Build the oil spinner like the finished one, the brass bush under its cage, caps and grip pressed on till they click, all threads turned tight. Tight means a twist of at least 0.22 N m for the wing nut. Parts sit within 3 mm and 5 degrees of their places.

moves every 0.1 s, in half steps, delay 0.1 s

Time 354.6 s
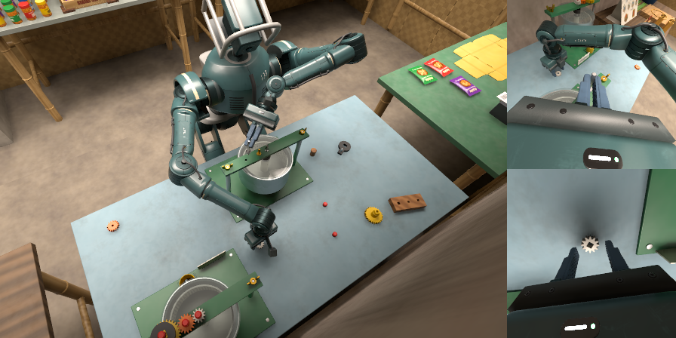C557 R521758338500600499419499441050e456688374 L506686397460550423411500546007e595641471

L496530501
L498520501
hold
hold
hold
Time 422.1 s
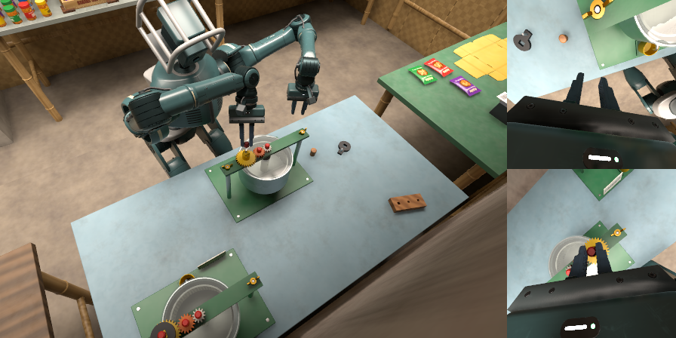C557 R507685397504587450400502495017e445629379 L557703455499600499400499503029e560659530

R500512500
hold
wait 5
R500502500
R500506500
R498510501
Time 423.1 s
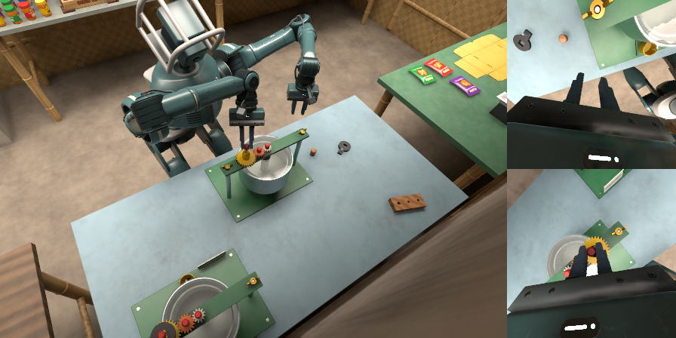C557 R507688397504587450400502495017e446630378 L557703455499600499400499503029e560659530

R498512501
R498512501
R500512500
R500510500
R500510500
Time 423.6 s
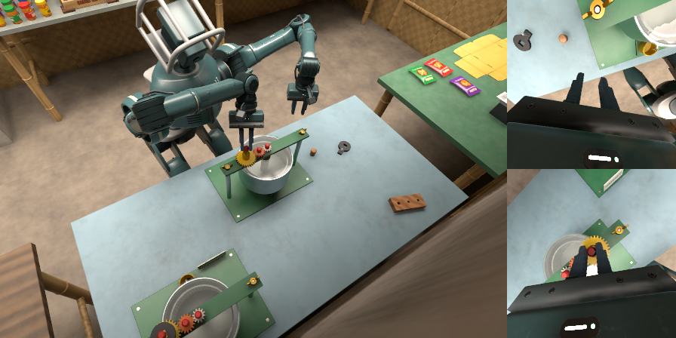C557 R507691397504587450400502495017e446631378 L557703455499600499400499503029e560659530

R500512500
R500512500
R500510500
R500514500
R500518500
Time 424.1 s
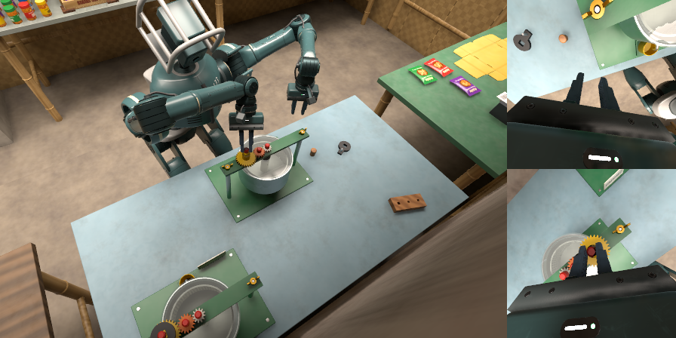C557 R507693398504586450400502495017e447632378 L557703455499600499400499503029e560659530

R499522498
R499528498
R499532498
R499534498
R502534499
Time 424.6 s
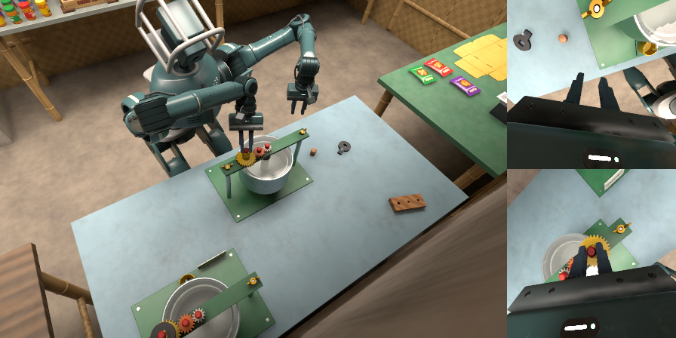C557 R507694398505586449400503495018e448632378 L557703455499600499400499503029e560659530

R502502499500500500500
R502502499504500502500
hold
hold
hold
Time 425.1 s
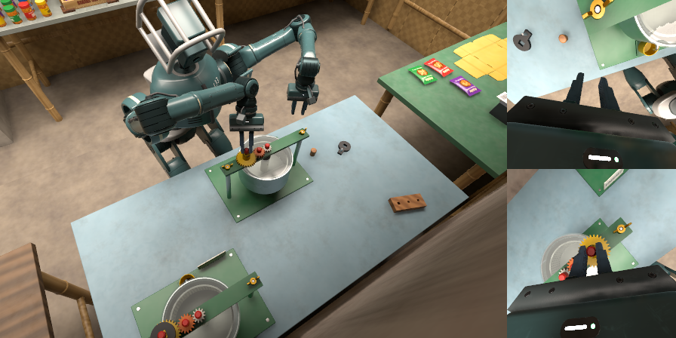C557 R507694397504586450400502495017e448632378 L557703455499600499400499503029e560659530

hold
R500502500500500500512 L500502500
R498502501501500502500
hold
hold
hold
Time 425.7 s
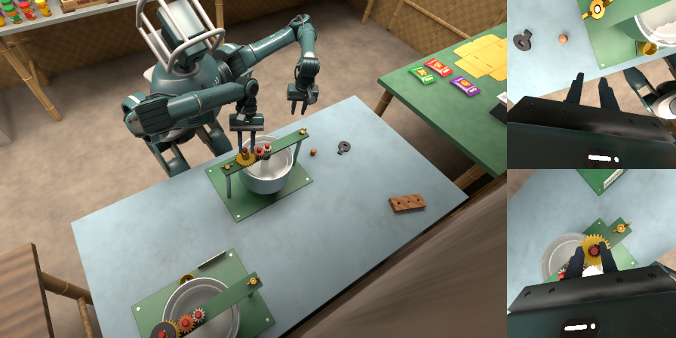C557 R507695398504587450400501495029e448632378 L557703455499600499400499503029e560659530

hold
R500478500 L513518497500502500503
R498454494 L528542493500504500506
R481440469 L545568489500504500500
R461444442 L557588485500506500504
R445478416 L565602481500508500500e517528479
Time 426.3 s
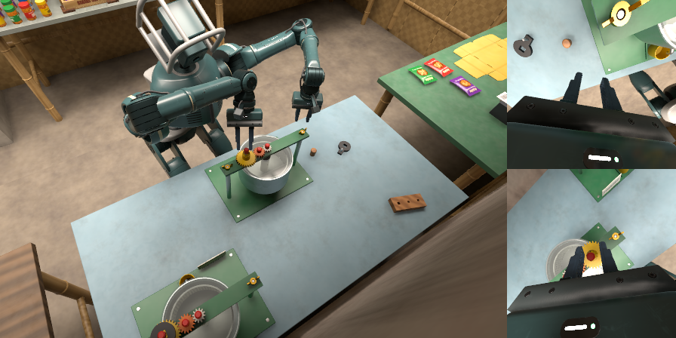C557 R504685393504587450400501495029e443630377 L565715453499600499400499506038e562662529

R435512401 L570606482500510500504e517528471
R432530396 L567600482500508497500e516528469
R432532396500500500500 L560594485499506498500e515526467
R432530396 L545580489499506498500
R433530397 L529566492499504498500
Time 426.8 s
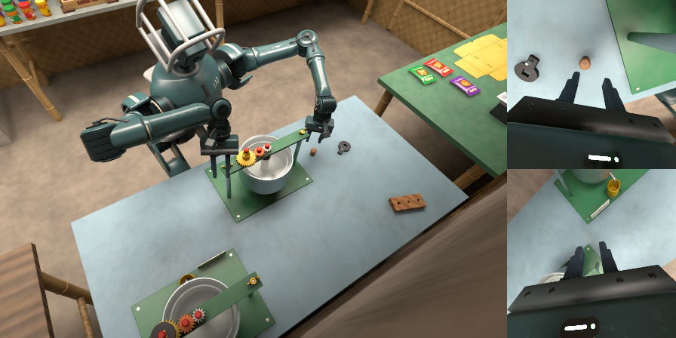C557 R485688365504587450400502495029e418638361 L582742449499600500401499513043e567670521

R437528402 L515548496
R440526410e418552484 L504532499
R453520432 L500514500
R472512459500500500500 L500504500
R488506479
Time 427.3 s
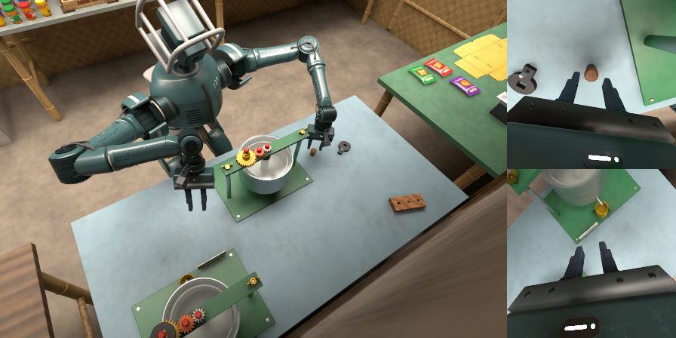C557 R470695342504587451400501495029e395653354 L585752448500600500401500514043e568674518

hold
hold
hold
hold
L500508500500502500500
L499516498500502500497
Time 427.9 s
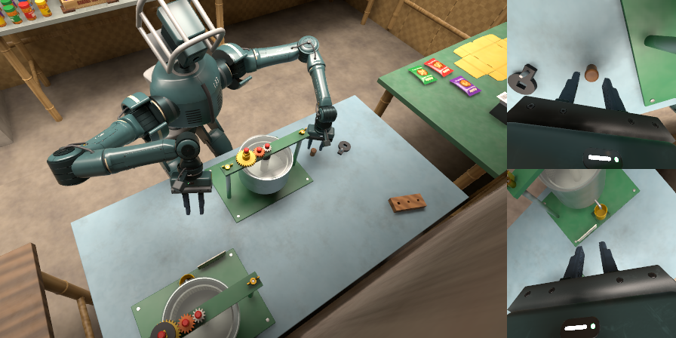C557 R469696340504587450400501495029e393655354 L585752448500600499401500514043e568674518

L499526498
L500532500500500500497
L501534502
L500532500
L500522500
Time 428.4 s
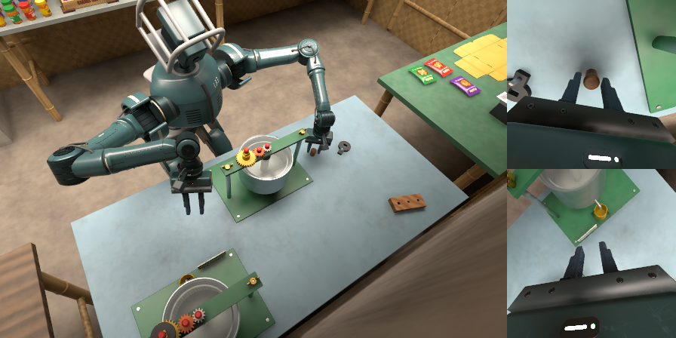C557 R469696340504587450400501495029e393655354 L585759448500600499401500515037e569677516

L500510500
hold
hold
L500500500500500500463
hold
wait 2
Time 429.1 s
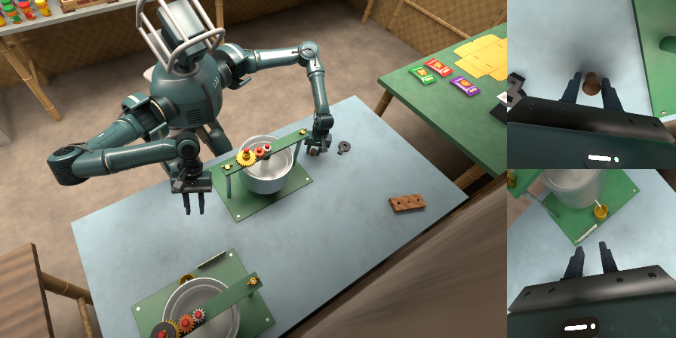C557 R469696340504587450400501495029e393655354 L585762448500600499401500515037e569678516

hold
hold
hold
hold
L502482499
L507460499
